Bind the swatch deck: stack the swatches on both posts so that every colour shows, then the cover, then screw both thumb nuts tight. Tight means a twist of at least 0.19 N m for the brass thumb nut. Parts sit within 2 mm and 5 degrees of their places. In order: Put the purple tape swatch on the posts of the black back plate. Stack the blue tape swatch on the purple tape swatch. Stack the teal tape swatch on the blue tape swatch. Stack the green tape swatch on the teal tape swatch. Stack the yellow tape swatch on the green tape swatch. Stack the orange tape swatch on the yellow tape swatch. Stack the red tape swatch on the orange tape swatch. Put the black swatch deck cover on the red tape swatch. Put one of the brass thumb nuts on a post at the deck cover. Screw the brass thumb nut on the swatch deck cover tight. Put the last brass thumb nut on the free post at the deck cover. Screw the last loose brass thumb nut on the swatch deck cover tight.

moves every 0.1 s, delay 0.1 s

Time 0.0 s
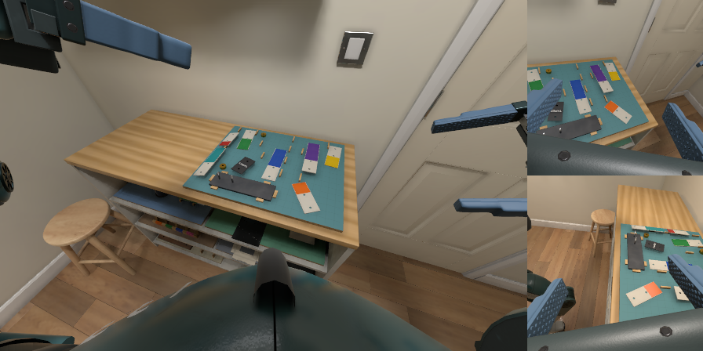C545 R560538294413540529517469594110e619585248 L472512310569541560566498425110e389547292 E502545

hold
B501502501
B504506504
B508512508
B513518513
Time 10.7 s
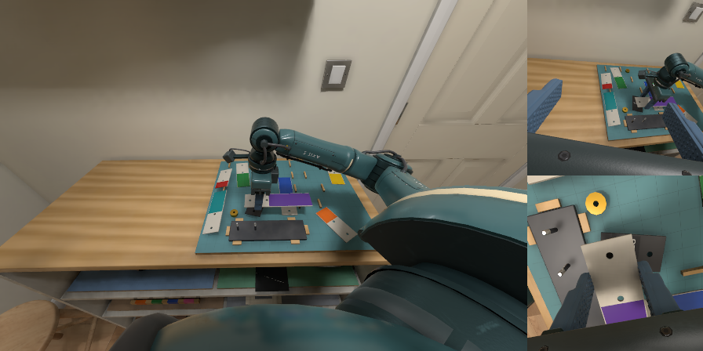C540 R495599338491600501499499600048e572568331 L432514281525541588597498474110e373549219 E469540

R478506459e480501506
R480509462e479508503
R488508476
R496503490
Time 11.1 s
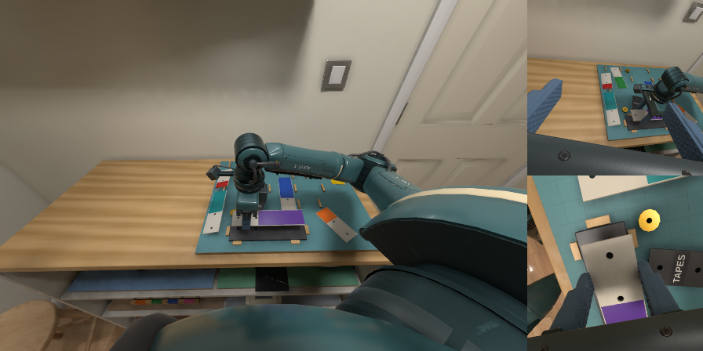C540 R487603323490600500498500600048e565569333 L432514281525541588597498474110e373550219 E469540

R500500499
hold
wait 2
R500501501
R500504501500501500500
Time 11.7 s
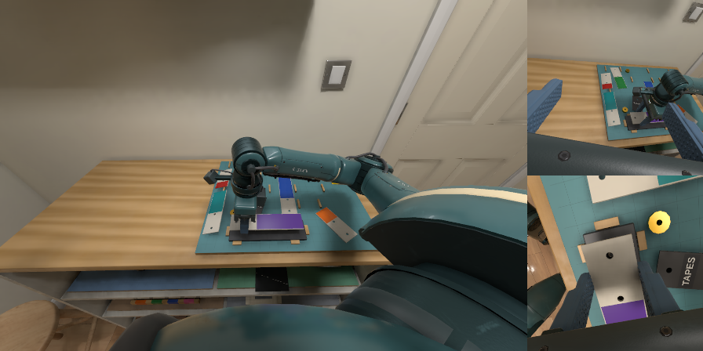C540 R487603322490600500498500600048e563570333 L432514281525541588597498474110e373550219 E469540

R501506501
R501506500
R500505500
R500506500
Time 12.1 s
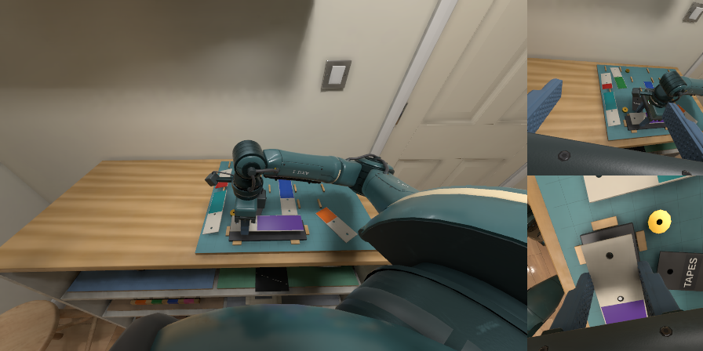C540 R487605322490600500499500600048e564571332 L432514281525541588597498474110e373550219 E469540

R500506500
R500506500
R500506500
R500506500
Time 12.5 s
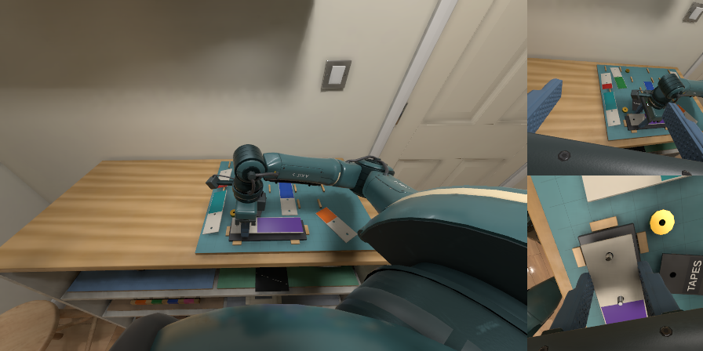C540 R487608322490600500499500600048e564572332 L432514281525541588597498474110e373550219 E469540

R500506499
R500506499
R500506500
R500505501
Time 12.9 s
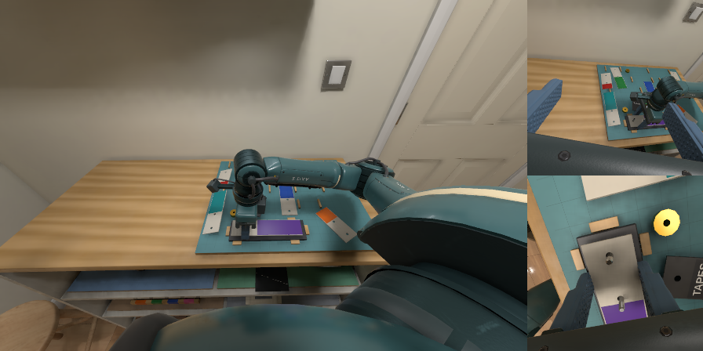C540 R487610322490600500499500600048e565573331 L432514281525541588597498474110e373550219 E469540

R500504500
hold
hold
hold
R500500500500500500517
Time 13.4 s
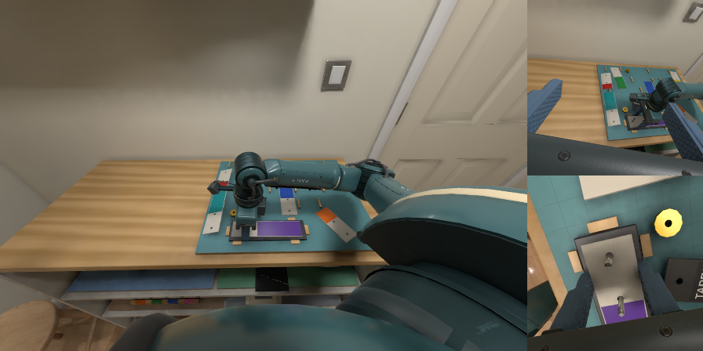C540 R487612322490600500499500600048e565573331 L432514281525541588597498474110e373550219 E469540

hold
hold
hold
R500495500
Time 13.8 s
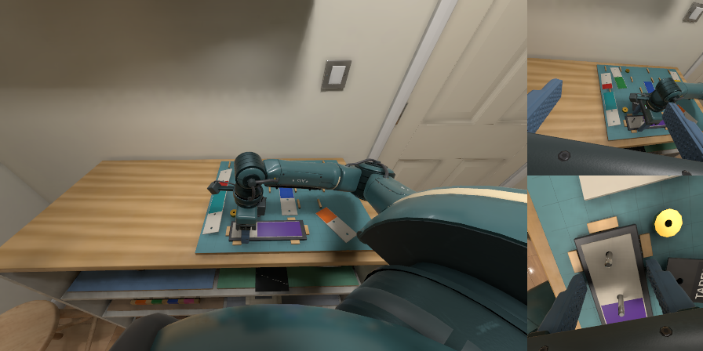C540 R487612322490600500499500600065e565573331 L432514281525541588597498474110e373550219 E469540

R500485500
R502476502500497500500
R507471507500491500500
R515477514500479500500
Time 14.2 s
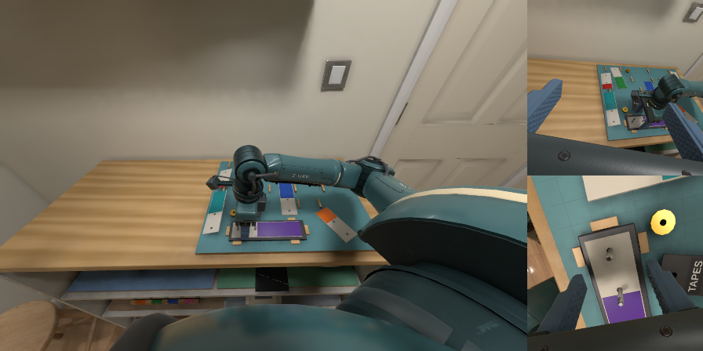C540 R487606322490600500498500600065e565571332 L432514281525541588597498474110e373550219 E469540

R524488521500467499500
R531497527500458499500
R535500530500453499500
R536501530500451499500
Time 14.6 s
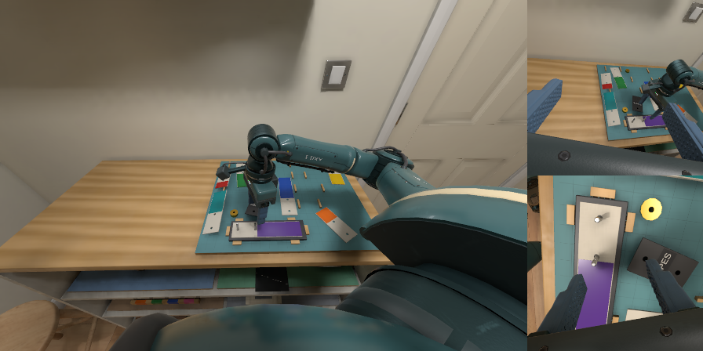C540 R496600330491600496457500590065e574564332 L432514281525541588597498474110e373550219 E469540

R536501530500450499500
R535504530500451499500
R534509529500453499500
R528514524500461500500
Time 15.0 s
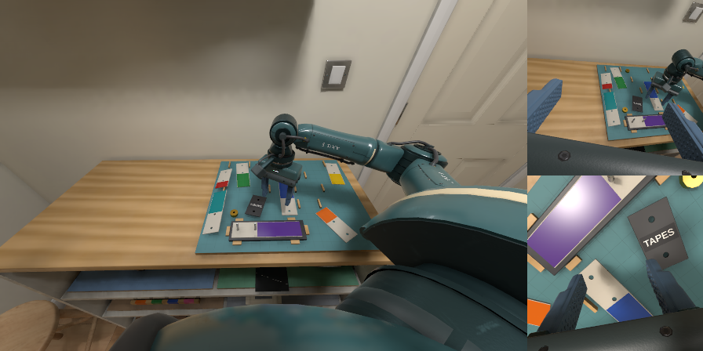C540 R511600343496600491409500542065e584559328 L432514281525541588597498474110e373550219 E469540

R520516517500472500500
R512512509500483499500
R505506504
hold
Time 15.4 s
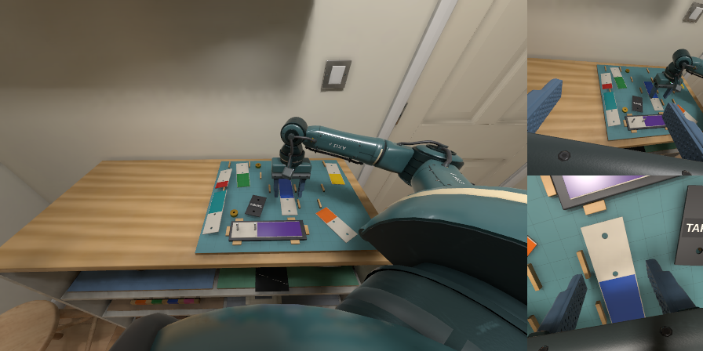C540 R520606350500600490400500500065e588559326 L432514281525541588597498474110e373550219 E469540

hold
hold
R500503505
R500506510
R500507513500501500500
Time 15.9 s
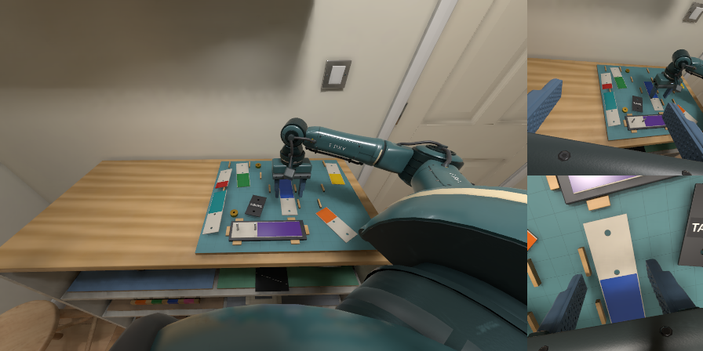C540 R520607352500600491400500499065e588559326 L432514281525541588597498474110e373550219 E469540

R500508512
R501510508
R501513503
R500513500
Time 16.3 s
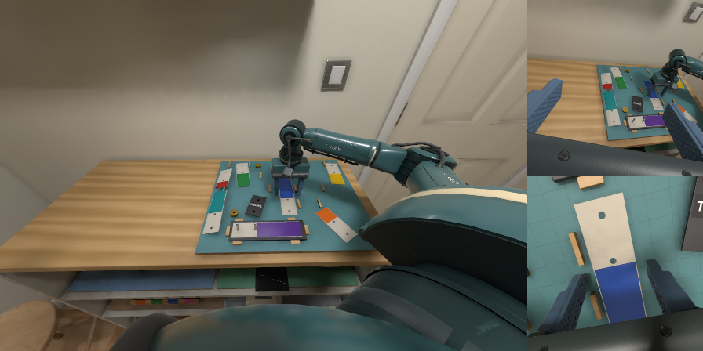C540 R520610356500600490400500500065e586560326 L432514281525541588597498474110e373550219 E469540

R499510500
R500505500
R500503500
hold
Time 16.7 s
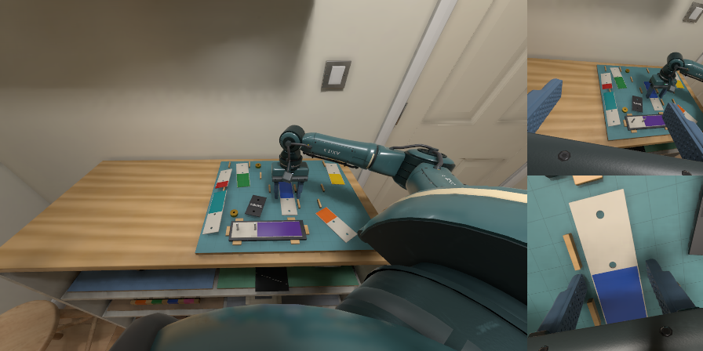C540 R520613356500600491400500500065e586561326 L432514281525541588597498474110e373550220 E469540

hold
R500503500500500500470
hold
hold
hold
